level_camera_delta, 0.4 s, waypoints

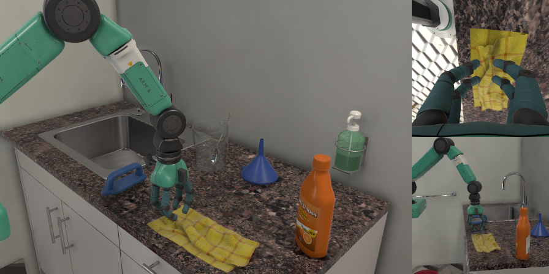R -85 568 845, 1 100 0, 64 0 77, 23, tips 18 -7 147, 18 31 147, -18 31 147, -18 -8 147. Camera 636, 0 39 92, 100 -1 0

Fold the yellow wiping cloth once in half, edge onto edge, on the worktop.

R499501501500494501500t500500500i500500501m500500500r500500500
